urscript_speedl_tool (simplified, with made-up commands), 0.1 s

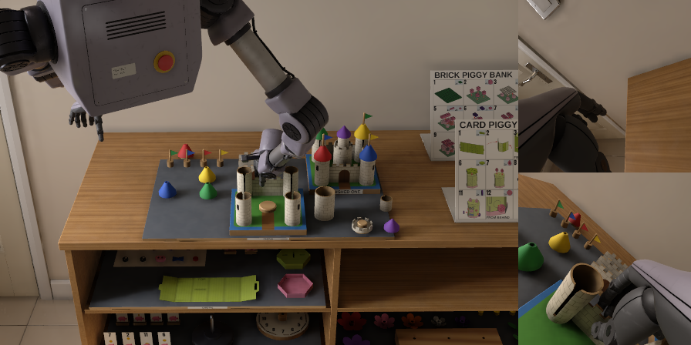R -4 1166 1881, -1 100 7, -18 -7 98, 12, tips 15 33 124, 22 60 125, 5 59 125, -12 42 58, -27 39 53. L -523 1067 2024, 0 100 0, 51 0 -86, 96, tips 15 12 123, 26 -105 124, 5 -106 125, -16 -106 122, -40 -102 103. Base. Camera 1251, 0 52 86, 100 1 0

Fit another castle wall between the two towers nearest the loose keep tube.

right: speedl(in_tool([0.000, 0.000, -0.010, 0.00, 0.00, 0.00]), a=5)
right: rq_move(219)
right: set_thumb([0.000, 0.010, 0.001])
right: set_index([0.000, 0.000, 0.000])
right: set_middle([0.000, 0.000, 0.000])
right: set_ring([0.001, 0.000, 0.017])
right: set_little([-0.003, -0.001, 0.011])
left: speedl(in_tool([0.000, 0.000, 0.000, 0.00, 0.00, 0.00]), a=5)
left: rq_move(0)
left: set_thumb([0.000, 0.000, 0.000])
left: set_index([0.000, 0.000, 0.000])
left: set_middle([0.000, 0.000, 0.000])
left: set_ring([0.000, 0.000, 0.000])
left: set_little([0.000, 0.000, 0.000])
set_base([0.000, 0.000, 0.00])
